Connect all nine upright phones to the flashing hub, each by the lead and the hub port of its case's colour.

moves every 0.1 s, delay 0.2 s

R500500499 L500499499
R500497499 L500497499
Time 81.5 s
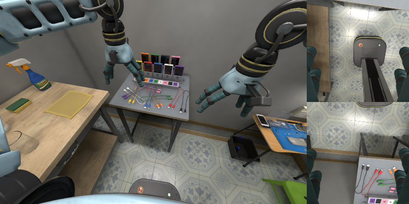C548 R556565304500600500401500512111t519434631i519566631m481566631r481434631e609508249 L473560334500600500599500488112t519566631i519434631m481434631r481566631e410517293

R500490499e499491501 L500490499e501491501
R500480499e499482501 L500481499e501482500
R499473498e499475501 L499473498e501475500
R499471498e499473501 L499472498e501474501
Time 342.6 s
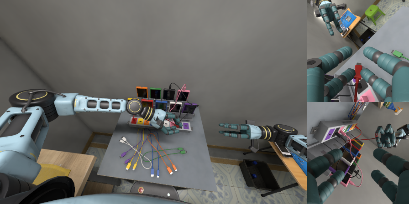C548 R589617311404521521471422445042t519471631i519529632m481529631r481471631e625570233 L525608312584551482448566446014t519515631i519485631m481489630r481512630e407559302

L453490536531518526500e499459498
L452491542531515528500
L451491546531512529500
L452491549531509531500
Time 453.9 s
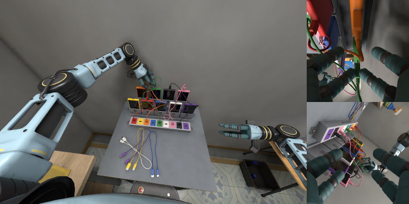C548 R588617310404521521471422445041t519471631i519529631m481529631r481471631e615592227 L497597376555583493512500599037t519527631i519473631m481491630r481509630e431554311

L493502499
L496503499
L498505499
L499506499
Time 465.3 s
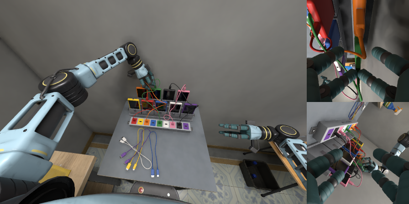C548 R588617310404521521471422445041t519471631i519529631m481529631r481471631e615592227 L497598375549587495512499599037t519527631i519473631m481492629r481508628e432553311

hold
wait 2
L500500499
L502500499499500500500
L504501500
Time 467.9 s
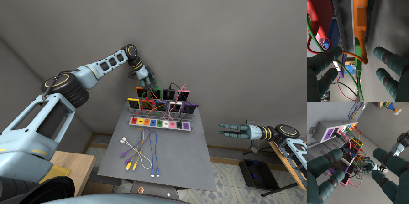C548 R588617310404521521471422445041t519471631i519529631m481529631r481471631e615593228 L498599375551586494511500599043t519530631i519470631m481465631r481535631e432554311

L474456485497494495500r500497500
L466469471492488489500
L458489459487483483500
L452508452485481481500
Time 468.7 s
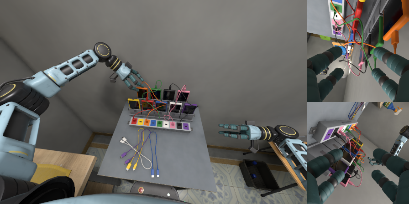C548 R589617310404521521471422445041t519471631i519529631m481529631r481471631e615593227 L477589358570571496488517598043t519530631i519470631m481470631r481530631e396556293

L447529458484488485500
L446530459484489485500
L445530461484490485500
L444531462483490485500
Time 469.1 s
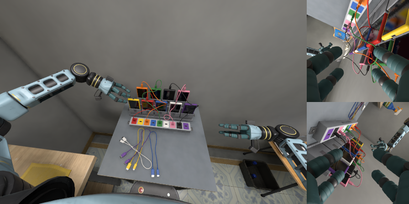C548 R588617310404521521471422445041t519471631i519529631m481529631r481471631e615593228 L460598345582557497478537590043t519530631i519470631m481470631r481530631e382559275

L446530464483491485500
L456525473485493487500
L469518481488495489500
L479513488490496491500e500506497
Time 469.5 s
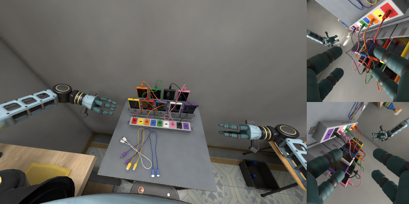C548 R589617310404521521471422445041t519471631i519529631m481529631r481471631e615593228 L442607332591541498476557579043t519530631i519470631m481470631r481530631e377557263

L483511491491497493500e501508497
L483511491492497493500e501519495
L483511491492497493500e501521492
L483513495492497493500e503528493
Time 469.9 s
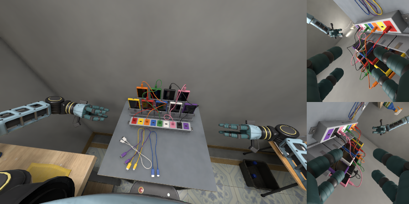C548 R589617311405521521471422445041t519471631i519529631m481529631r481471631e615592228 L435611328595531498479568570043t519530631i519470631m481470631r481530631e377559262

L485516502491496492500e507536498
L491514506493497494500e509534502
hold
L499504502
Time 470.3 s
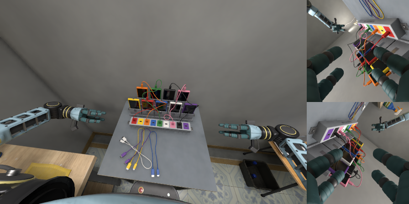C548 R589617311405521521471422445041t519471631i519529631m481529631r481471631e615592228 L430616328597523499483576563043t519530631i519470631m481470631r481530631e379570261

hold
hold
hold
hold
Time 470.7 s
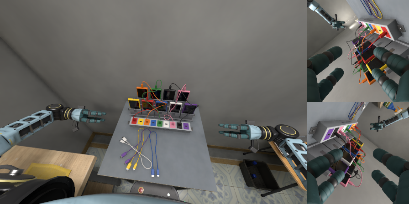C548 R589617310404521521471422445041t519471631i519529631m481529631r481471631e615593228 L429618329598521499484578560043t519530631i519470631m481470631r481530631e379572261

hold
hold
L501499499
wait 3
L502499487494503501500t500493500i500507500m500507500r500492500
L505499475486507504500t500488500i500512500m500512500r500487500
L515500463476511508500t500488500i500512500m500512500
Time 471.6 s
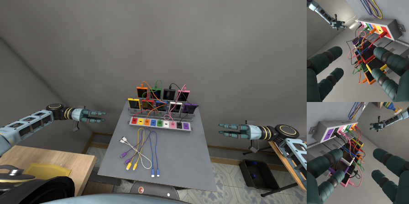C548 R589617310405521521471422445041t519471631i519529631m481529631r481471631e615593228 L429618328598521498484579559041t519529631i519471631m481471631r481529631e379572261

L527503457469515512500t500495499i500508498m500508498r500491498
L541506455465516516500t500482492i500528487m500528487r500472487
L551509456463517519500t500493497i500511496m500511496r500488496
L558511458464516521500t500482492i500525487m500525487r500475486
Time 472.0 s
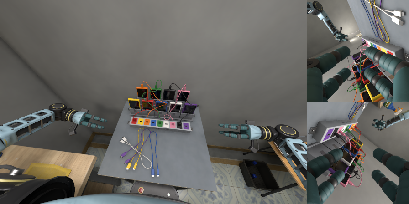C548 R589617311405521521471422445041t519471631i519529631m481529631r481471631e615593228 L437619315593528476481592535013t519515630i519486629m481486629r481513629e378568261

L563512461466515523500t500508504i500488506m500490505r500511505
L566513463469514524500
L567514465471514526500
L568515468474513528500r500507502
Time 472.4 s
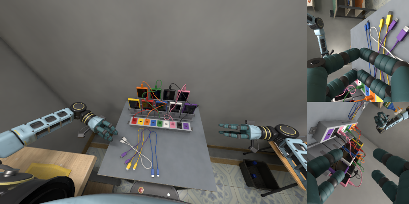C548 R588617311405521521471422445041t519471631i519529631m481529631r481471631e615593228 L457623301578534448460592501006t519513629i519490629m481489629r481510629e383577265

L569516469475513530500m500498501r500503501
L570516471477512532500i500499500r500501500e555534542
L569517471478513534500e564528544
L565519473480513537500e572523543
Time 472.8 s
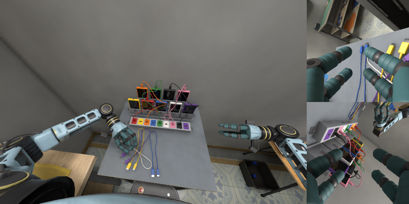C548 R588617310405521521471422445041t519471631i519529631m481529631r481471631e615593228 L479629290556537426432571484016t519516631i519484631m481484631r481516631e397591277

L561521474482513539500e579518538
L552523477485513541500
L543525479488513540500
L528526483492510531500
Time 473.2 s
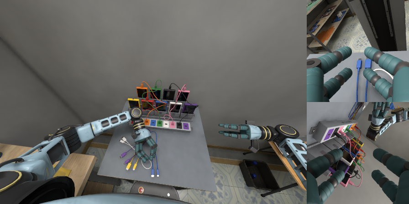C548 R588617310405521521471422445041t519471631i519529631m481529631r481471631e615593228 L499636281526536410406531485017t519517631i519484631m481484631r481516631e422598290

L516526487496507521500
L506518492499503511500
hold
hold
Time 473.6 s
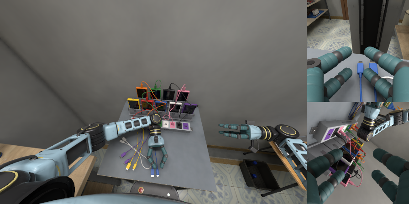C548 R588617310404521521471422445041t519471631i519529631m481529631r481471631e614593228 L506644277506533406400501494017t519517631i519484631m481484631r481516631e440600293

hold
hold
hold
hold
L498500500
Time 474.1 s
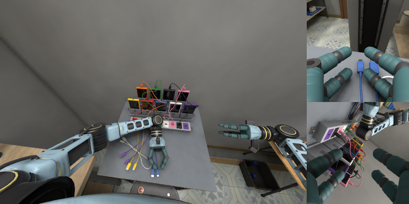C548 R588617310404521521471422445041t519471631i519529631m481529631r481471631e615593228 L507645277506534406400500494017t519517631i519484631m481484631r481516631e441600293

hold
hold
L499500499
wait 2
L499500499
L498502498500501499500
L498504498
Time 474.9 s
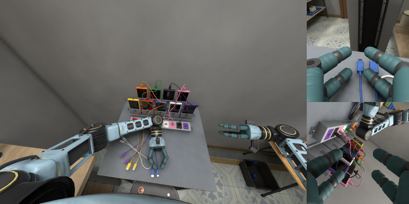C548 R588617310404521521471422445041t519471631i519529631m481529631r481471631e615593228 L507645277506534406400500494017t519517631i519484631m481484631r481516631e441600293

L499506498
L499506499
L499505499
L498504498
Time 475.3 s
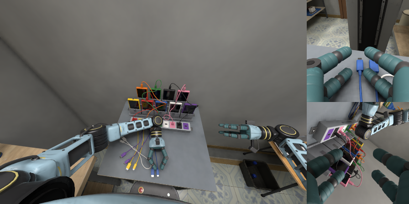C548 R588617310404521521471422445041t519471631i519529631m481529631r481471631e615593228 L506647276505534406400501495017t519517631i519484631m481484631r481516631e442600292

L498502497
L497501496
L496500495
L496499494
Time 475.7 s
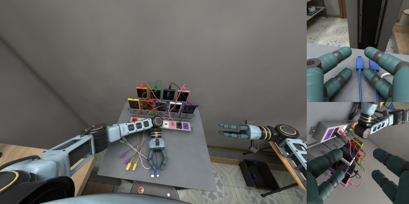C548 R588617310404521521471422445041t519471631i519529631m481529631r481471631e615593228 L506648276505534406400501495017t519517631i519484631m481484631r481516631e442601292

L497499494
L498499493
L499499493
L499500493
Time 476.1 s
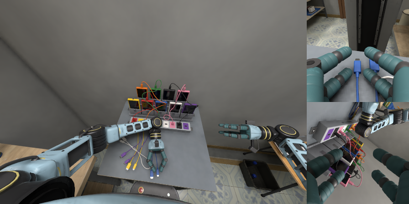C548 R588617310404521521471422445041t519471631i519529631m481529631r481471631e615593228 L505648274505534406400500495017t519517631i519484631m481484631r481516631e440601291

L500501494
hold
L500502497
L499502498
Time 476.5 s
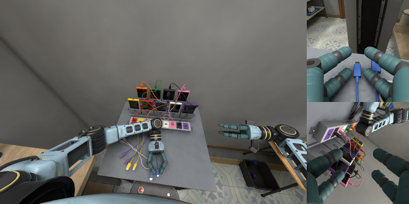C548 R588617310404521521471422445041t519471631i519529631m481529631r481471631e615593228 L506648272505534406400501495017t519517631i519484631m481484631r481516631e439602291

L499500499
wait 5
Lt500499500i500501500m500501500r500499500
Lm500521491r500479492
hold
hold
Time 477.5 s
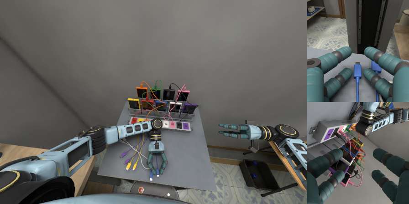C548 R588617310404521521471422445041t519471631i519529631m481529631r481471631e615593228 L506648272505534406400501495016t519516631i519484631m481484631r481516631e439602291

Lr500484493
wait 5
L499485499
L499470500502500500500
L497454507513500499500
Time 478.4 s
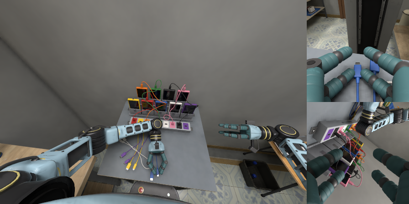C548 R588617310404521521471422445041t519471631i519529631m481529631r481471631e615593228 L506648272505534406400500495015t519516631i519485631m481488630r481512630e439602291

L494446516524500498500
L490447531535501497500
L487453543539502497500
L485461553540502498500
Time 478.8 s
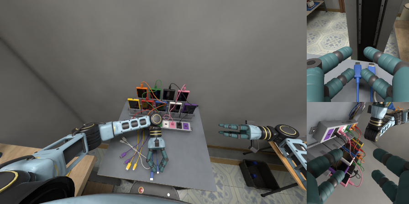C548 R588617310404521521471422445041t519471631i519529631m481529631r481471631e615593228 L505634276506550413400503495015t519516631i519485631m481488630r481512630e430595296

L485465559539502498500e484459520
L485468562537502499500e487460517
L486470563536503499500e489463514
L488472564534503500500e494466512
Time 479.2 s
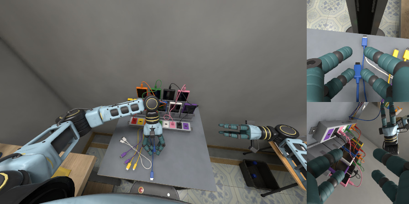C548 R588617310404521521471422445041t519471631i519529631m481529631r481471631e615593228 L500621294506583445400507499015t519516631i519485631m481488630r481512630e423581303

L489473564533503500500
L492473565533503501500
L495474565533503501500
L500476566534503502500
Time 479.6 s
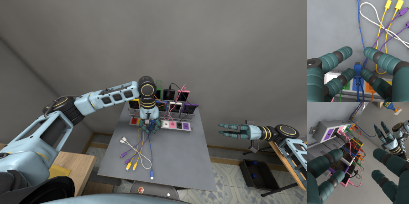C548 R588617310404521521471422445041t519471631i519529631m481529631r481471631e615593228 L497612317505598481400506505015t519516631i519485631m481488630r481512630e421571306

L507480564533503502500
L522488557529503502500
L536497546523502501500
L542505529515501501500
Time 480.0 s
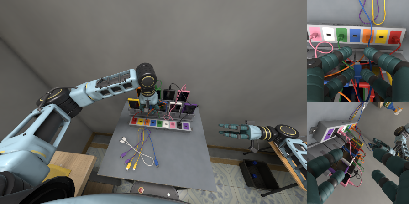C548 R588617310404521521471422445041t519471631i519529631m481529631r481471631e615593228 L497605340503598518401502510015t519516631i519485631m481488630r481512630e425564309

L538510514
L525509504
hold
hold
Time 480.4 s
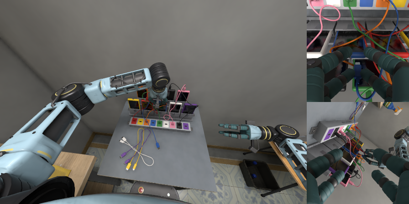C548 R588618310404521521471422445041t519471631i519529631m481529631r481471631e614593227 L510606350502594533401498511015t519516631i519485631m481488630r481512630e436564311

hold
hold
hold
hold
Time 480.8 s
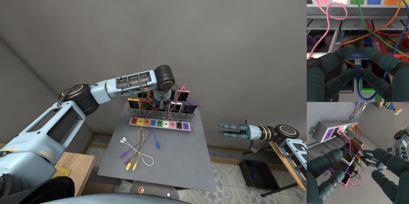C548 R588617310404521521471422445041t519471631i519529631m481529631r481471631e615593227 L512607350502594534401498511015t519516631i519485631m481488630r481512630e437564311

hold
hold
hold
hold
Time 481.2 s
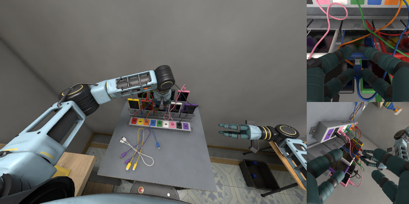C548 R588617310404521521471422445041t519471631i519529631m481529631r481471631e615593227 L512607350502594534401499511015t519516631i519485631m481488630r481512630e437564311

hold
hold
hold
hold
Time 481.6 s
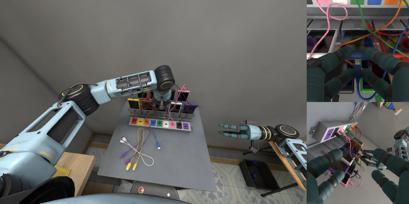C548 R588617310404521521471422445041t519471631i519529631m481529631r481471631e615593227 L512607350502594534401499511015t519516631i519485631m481488630r481512630e437564311

hold
hold
hold
hold
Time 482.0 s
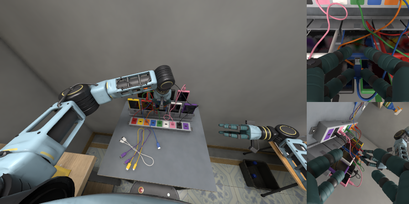C548 R588617310404521521471422445041t519471631i519529631m481529631r481471631e615593227 L512607350502594534401499511015t519516631i519485631m481488630r481512630e437564311

hold
hold
hold
hold
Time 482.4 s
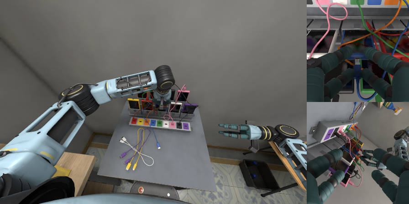C548 R588617310404521521471422445041t519471631i519529631m481529631r481471631e615593227 L512607350502594534401499511015t519516631i519485631m481488630r481512630e437564311

hold
L500501499501499499500
L500502499501496499500
L500504499500495499500
L499505500
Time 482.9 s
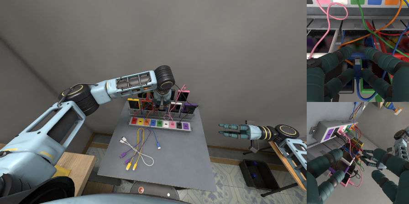C548 R588617310404521521471422445041t519471631i519529631m481529631r481471631e615593227 L512607350503594534400499510015t519516631i519485631m481488630r481512630e437565311

L499506500
L499505499
L499504499
L499504499
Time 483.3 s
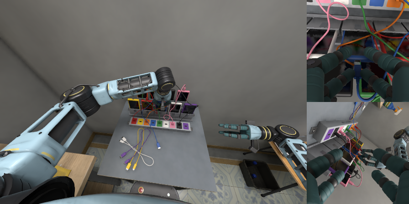C548 R588617310404521521471422445041t519471631i519529631m481529631r481471631e615593227 L512609350502594534400499507015t519516631i519485631m481488630r481512630e438566310

L499505499
L499505500
L499506500
L499506500
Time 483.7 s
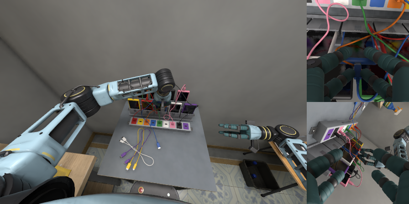C548 R588617310404521521471422445041t519471631i519529631m481529631r481471631e615593228 L512610350502594534400499507015t519516631i519485631m481489630r481512630e438566311

L499506500
hold
hold
Lm500515493r500485493
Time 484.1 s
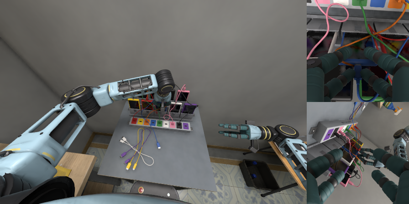C548 R588617311404521521471422445041t519471631i519529631m481529631r481471631e615593228 L513611351502594535400500507015t519516631i519485631m481489630r481512630e438567311

L498501499500500500500m500507497r500492497
L498499498m500499500r500501500
L498498499t500502500i500497500m500497500r500502500
L499497499
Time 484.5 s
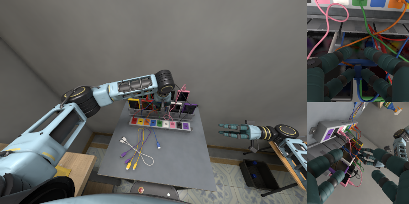C548 R588617311404521521471422445041t519471631i519529631m481529631r481471631e615593228 L512611350502594535400500507015t519516631i519485631m481488630r481513630e438567311

L498494499500501500500
L498491500500503500500i500499500e498494501
L498490501500504500500e497492501
L498490501500504500500
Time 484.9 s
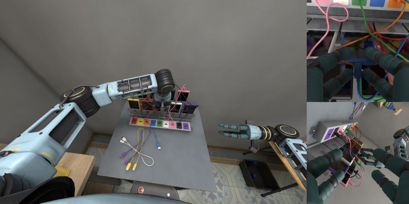C548 R588617310404521521471422445041t519471631i519529631m481529631r481471631e615593227 L512610350502594535400499508019t519517631i519482631m481486629r481514630e437566310

L498493501m500499500r500501500
Lm500497501r500503500
Lr500503501
Lt500501500m500497501r500503501
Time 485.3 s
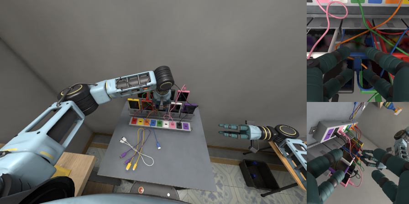C548 R588618310404521521471422445041t519471631i519529631m481529631r481471631e615593228 L512607351503594535401499511019t519517631i519482631m481485630r481515630e437564311

Lm500498501
hold
Lt500497500i500503500m500519494r500481493
hold
Lr500483494
Lm500515493r500485493
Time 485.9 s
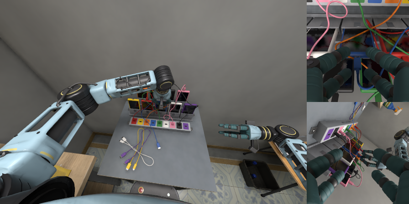C548 R588618310404521521471422445041t519471631i519529631m481529631r481471631e615593227 L512607351503594535401499511018t519517631i519483631m481490629r481510629e437564311

Lm500519489r500481490
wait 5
L499500499
L499503500500501499500
L499505501
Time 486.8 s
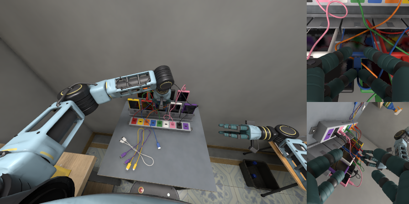C548 R588618310404521521471422445041t519471631i519529631m481529631r481471631e615593227 L512607351503594535401499511014t519515631i519485631m481492629r481508629e437564311

L498507501
L498509501
L499510500
L499512500
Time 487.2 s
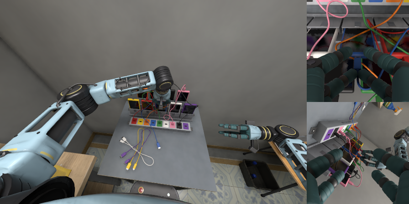C548 R588618311404521521471422445041t519471631i519529631m481529631r481471631e615593228 L512608352505593535401500512014t519515631i519485631m481492629r481508628e436565311

L499511500
hold
hold
hold
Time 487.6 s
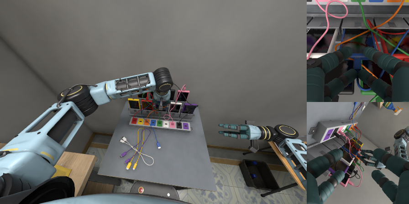C548 R588618311404521521471422445041t519471631i519529631m481529631r481471631e615593229 L512609352505593536401501512014t519515631i519485631m481492628r481508628e436565312

L499504499499500500500t500503500i500497500m500511495r500490496
L498499498500500500500m500487504r500513504
L499498498m500485504r500515504
Lm500484504r500516504
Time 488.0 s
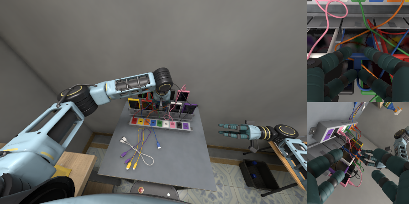C548 R588618311404521521471422445041t519471631i519529631m481529631r481471631e615593229 L512609352505593537401501512018t519517631i519483631m481491628r481509628e436565311

L499497498m500493502r500509502
L498497496m500501500r500500501
L497494486r500497499
L496491473499499500500r500496499
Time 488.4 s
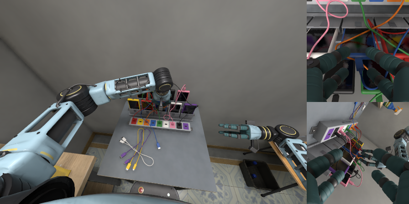C548 R588617310404521521471422445041t519471631i519529631m481529631r481471631e615593227 L512608351505593536401500512020t519518631i519482631m481478632r481523632e435565310

L495490457492497498500
L495493446483494496500
L495507443474491494500
L495523445469489493500
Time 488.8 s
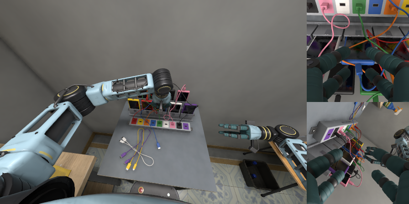C548 R588618310404521521471422445041t519471631i519529631m481529631r481471631e615593228 L511606339506595530400503509020t519518631i519482631m481481631r481519631e433566310

L494539450466487494500e490530490
L493548455466487495500
L493553459465487497500
L493556461465488498500
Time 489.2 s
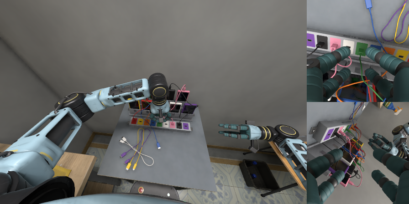C548 R588617310404521521471422445041t519471631i519529631m481529631r481471631e615593228 L510616321511599496401511493020t519518631i519482631m481481631r481519631e430575307

L494557463464488499500
L495557465466488501500
L497550472473491501500
L499540480483494501500
